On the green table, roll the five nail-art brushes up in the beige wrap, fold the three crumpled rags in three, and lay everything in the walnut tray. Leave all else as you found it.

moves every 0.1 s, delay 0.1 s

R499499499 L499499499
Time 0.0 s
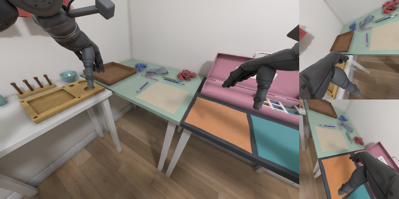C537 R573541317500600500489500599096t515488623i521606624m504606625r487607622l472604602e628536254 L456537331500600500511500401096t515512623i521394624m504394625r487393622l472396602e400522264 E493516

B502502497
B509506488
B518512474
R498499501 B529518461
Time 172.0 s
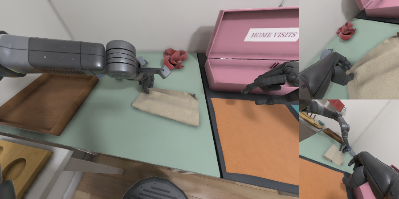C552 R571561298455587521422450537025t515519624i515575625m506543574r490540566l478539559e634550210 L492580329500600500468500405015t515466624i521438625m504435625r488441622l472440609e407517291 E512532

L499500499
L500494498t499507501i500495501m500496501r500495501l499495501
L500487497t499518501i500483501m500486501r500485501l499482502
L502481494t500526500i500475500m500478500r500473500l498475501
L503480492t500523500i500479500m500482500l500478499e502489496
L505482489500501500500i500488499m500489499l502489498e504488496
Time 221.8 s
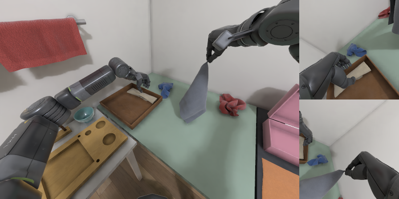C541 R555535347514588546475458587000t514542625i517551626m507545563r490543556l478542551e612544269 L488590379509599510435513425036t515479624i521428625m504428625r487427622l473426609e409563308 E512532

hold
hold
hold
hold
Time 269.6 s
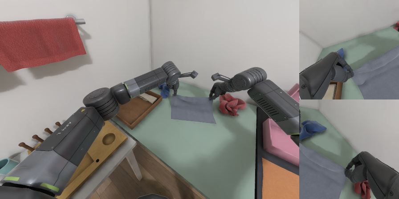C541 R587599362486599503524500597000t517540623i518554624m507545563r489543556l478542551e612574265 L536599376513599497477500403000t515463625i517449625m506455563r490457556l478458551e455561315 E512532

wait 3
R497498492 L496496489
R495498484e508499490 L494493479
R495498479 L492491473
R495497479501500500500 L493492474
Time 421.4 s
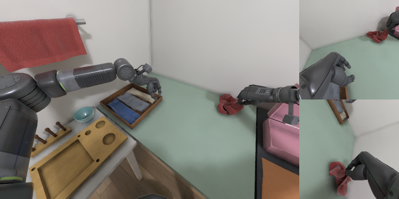C541 R612591344521588542425488564000t514542625i517551626m506545563r490543556l478542551e632558234 L507584353535591477445500417013t515472624i515434625m507456574r490459566l479461560e407541306 E512532

R484462499500499502500
R482463499500499502500
R481464499499500502500
R481465500499500502500
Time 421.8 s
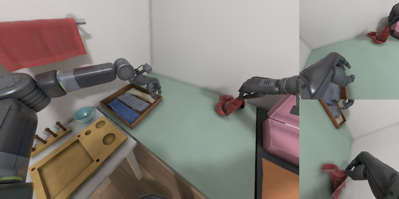C541 R607579344519589542424486564000t514542625i517551626m506545563r490543556l478542551e632556236 L507584353535591477445500417013t515472624i515434625m507456574r490459566l479461560e407541306 E512532

R479465500500500502500
R478466500500500502500
R477468500499500502500e495486512
R475468501499499502500
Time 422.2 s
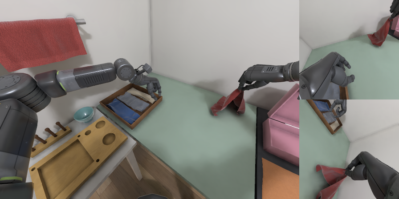C541 R598565344516590541425484564000t514542625i518551626m506545563r490543556l478542551e630550241 L507584353535591477445500417013t515472624i515434625m507456574r490459566l479461560e407541306 E512532

R474470501500499502500
R473471501500500503500
R472472501
R471472501499500502500
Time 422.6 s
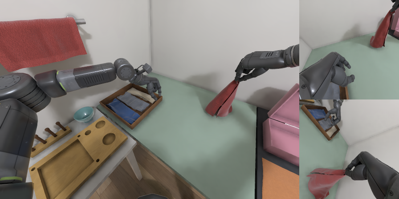C541 R590555344513590541425482564000t514542625i518551626m506545563r490543556l478542551e628547245 L507584353535591477445500417013t515472624i515434625m507456574r490459566l479461560e407541306 E512532

R469474502499499502500
R469476502500499502500
R467479502500500502500
R466480502500500502500e488486515
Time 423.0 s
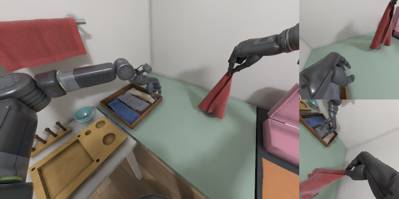C541 R577544345510591540425481564000t514542625i518551626m506545563r490543556l478542551e623541254 L507584353535591477445500417013t515472624i515434625m507456574r490459566l479461560e407541306 E512532

R464483502500500502500e486486517
R464485502500500502500e486487516
R463490502500499503500e486490516
R464494502
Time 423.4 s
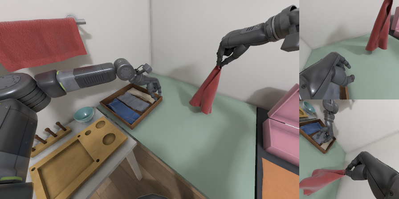C541 R563538346508592539426479564000t514542625i518551626m506545563r490543556l478542551e618536260 L507584353535591477445500417013t515472624i515434625m507456574r490459566l479461560e407541306 E512532

R476496501500500502500
hold
R499498499
hold
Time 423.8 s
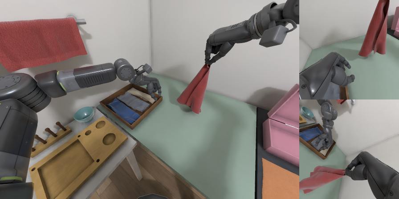C541 R555537347506592539426478564000t514542625i518551626m506545563r490543556l478542551e616534262 L507585353535591477445500417013t515472624i515434625m507456574r490459566l479461560e407541306 E512532

R500499499
hold
hold
R501499499
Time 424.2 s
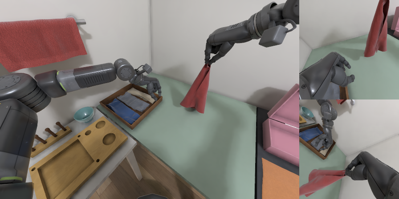C541 R555537347506592539426477564000t514542625i518551626m506545563r490543556l478542551e615534262 L507584353535591477445500417013t515472624i515434625m507456574r490459566l479461560e407541306 E512532

hold
R501500499
hold
hold
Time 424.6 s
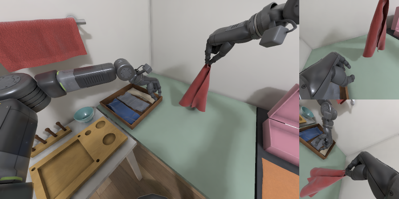C541 R555538347506592539426477564000t514542625i518551626m506545563r490543556l478542551e616535262 L507584353535591477445500417013t515472624i515434625m507456574r490459566l479461560e407541306 E512532

hold
hold
hold
hold
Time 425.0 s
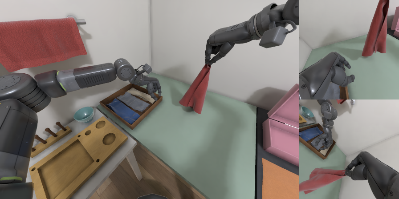C541 R555538347506592539426477564000t514542625i518551626m506545563r490543556l478542551e616535262 L507584353535591477445500417013t515472624i515434625m507456574r490459566l479461560e407541306 E512532

hold
hold
hold
hold
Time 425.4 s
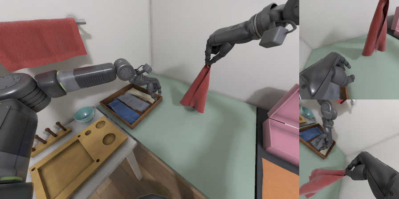C541 R555538347506592539426477564000t514542625i518551626m506545563r490543556l478542551e616535262 L507584353535591477445500417013t515472624i515434625m507456574r490459566l479461560e407541306 E512532

hold
hold
hold
hold
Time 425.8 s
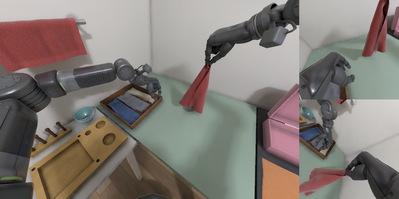C541 R555538347506592539426477564000t514542625i518551626m506545563r490543556l478542551e616535262 L507584353535591477445500417013t515472624i515434625m507456574r490459566l479461560e407541306 E512532

hold
hold
hold
hold
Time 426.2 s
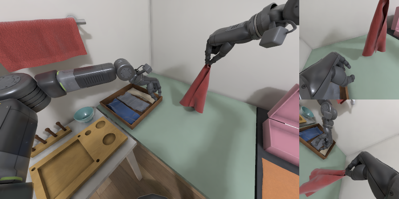C541 R555538347506592539426477564000t514542625i518551626m506545563r490543556l478542551e616535262 L507584353535591477445500417013t515472624i515434625m507456574r490459566l479461560e407541306 E512532

hold
hold
hold
hold
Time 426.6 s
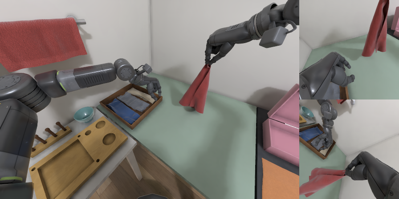C541 R555538347506592539426477564000t514542625i518551626m506545563r490543556l478542551e616535262 L507584353535591477445500417013t515472624i515434625m507456574r490459566l479461560e407541306 E512532

hold
hold
hold
hold
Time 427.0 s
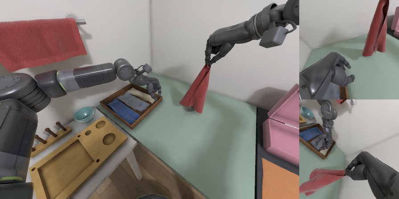C541 R555538347506592539426477564000t514542625i518551626m506545563r490543556l478542551e616535262 L507584353535591477445500417013t515472624i515434625m507456574r490459566l479461560e407541306 E512532

hold
hold
hold
hold
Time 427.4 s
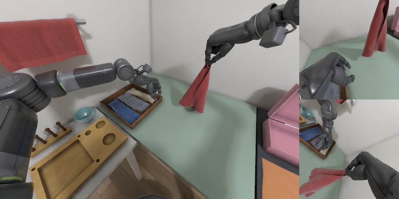C541 R555538347506592539426477564000t514542625i518551626m506545563r490543556l478542551e616535262 L507584353535591477445500417013t515472624i515434625m507456574r490459566l479461560e407541306 E512532

hold
hold
hold
hold
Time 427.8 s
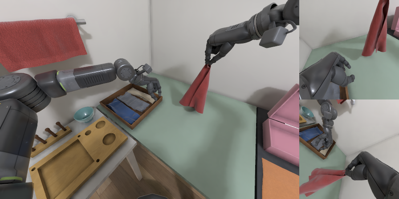C541 R555538347506592539426477564000t514542625i518551626m506545563r490543556l478542551e616535262 L507584353535591477445500417013t515472624i515434625m507456574r490459566l479461560e407541306 E512532

hold
hold
hold
hold
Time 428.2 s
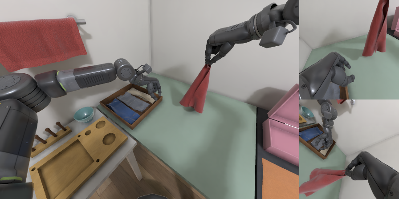C541 R555538347506592539426477564000t514542625i518551626m506545563r490543556l478542551e616535262 L507584353535591477445500417013t515472624i515434625m507456574r490459566l479461560e407541306 E512532

hold
hold
hold
hold
hold
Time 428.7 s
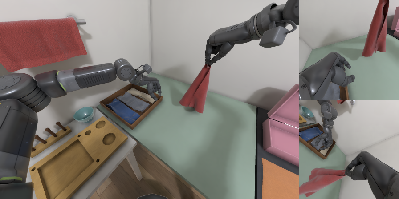C541 R555538347506592539426477564000t514542625i518551626m506545563r490543556l478542551e616535262 L507584353535591477445500417013t515472624i515434625m507456574r490459566l479461560e407541306 E512532

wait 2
L502496495500497499500t500498500i500502500
L504494490500494498500t501495499i501505499
L507492486500491497500t502482495i503518495m500501498r500500498l500500498
L508493484500489496500t500497499i500503499m500501500r500501500l500500499
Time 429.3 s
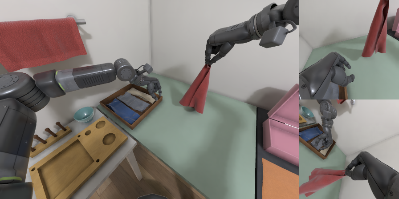C541 R555538347506592539426477564000t514542625i518551626m506545563r490543556l478542551e616535262 L508583351538590479449501414008t515469624i516437625m507456574r490459566l479461560e406539305 E512532

L510492484500488495500t501487496i502512496m500500498r500500498l501500498e499489497
L510493484499487495500t499509503i498491503m499500501r500500501l501500501e502488498
L513494484499485495500
L514495485499484495500m500500502
